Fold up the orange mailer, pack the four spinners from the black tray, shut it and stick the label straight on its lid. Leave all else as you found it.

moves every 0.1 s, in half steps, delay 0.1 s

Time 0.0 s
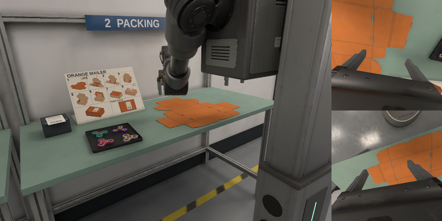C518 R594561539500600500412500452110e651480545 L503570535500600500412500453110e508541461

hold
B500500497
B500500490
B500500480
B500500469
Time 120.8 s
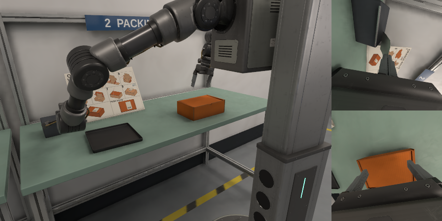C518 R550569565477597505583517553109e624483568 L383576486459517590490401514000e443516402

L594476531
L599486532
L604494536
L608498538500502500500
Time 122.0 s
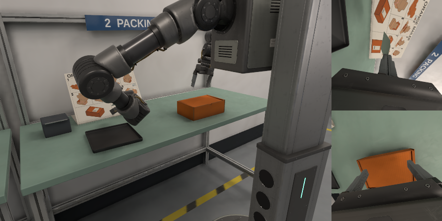C518 R550569565477597505583517553109e624483568 L448571507460518590490402515000e446523401

L611500539
L611500539501502502500
L613500537
L613500537500502500500
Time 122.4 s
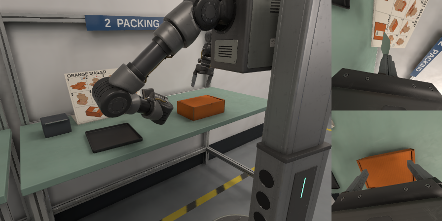C518 R550569565477597505583517553109e624483568 L470571515461517591491402515000e456540408

L613500537e599590528
L613500537e612588523
L613500537e627582520
L612500536e623568528
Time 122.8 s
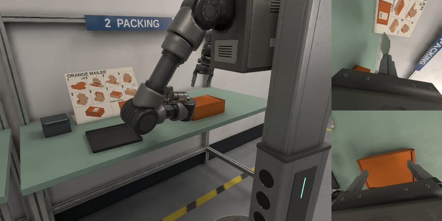C518 R550569565477597505583517553109e624483568 L493571522462518591490402515000e476558414

L612500536500502500500e624558529
L613500537e629548526
L613500537
L612498536
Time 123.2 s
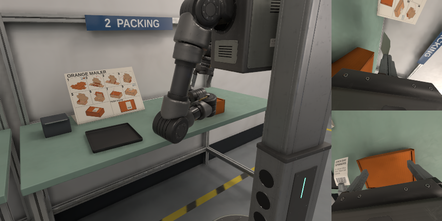C518 R550569565477597505583517553109e624483568 L516571530463518591491402515000e502571419

L612500536
L613500537500502500500
L613500537e614500529
L609502535e612494523
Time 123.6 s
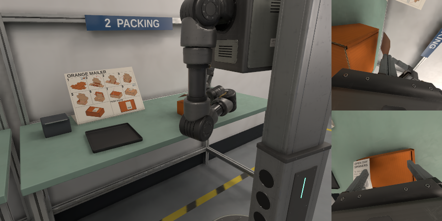C518 R550569565477597505583517553109e624483568 L538571538463517591491402515000e525574427

L601508531e589490532
L582520525e549490541
L548538515500502500500e517494527
L518552504e500500507
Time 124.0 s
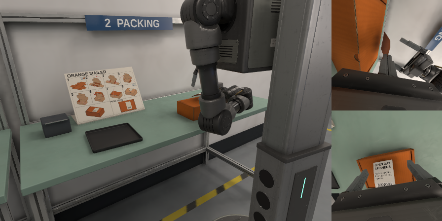C518 R550569565476597505583517553109e624483568 L557574543463517591491401515000e544572434

L507550495
L504536492
L504518495
L502506499
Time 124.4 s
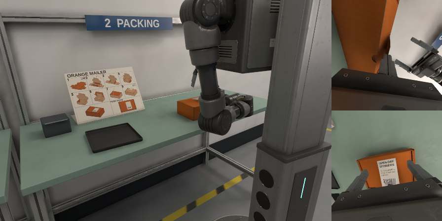C518 R550569564477597505583517553109e624483568 L559583543464517592491402515000e544572434

hold
hold
hold
hold
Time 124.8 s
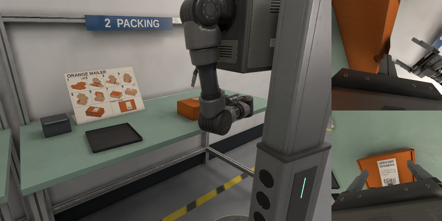C518 R550569565476597505583517553109e624483568 L559583543464517592491402515000e544572434

R499510498503500498482 L503500498
R495520496508502494463 L506500498
R493526493510502493500 L506500498500502500500
R491526494511502492460
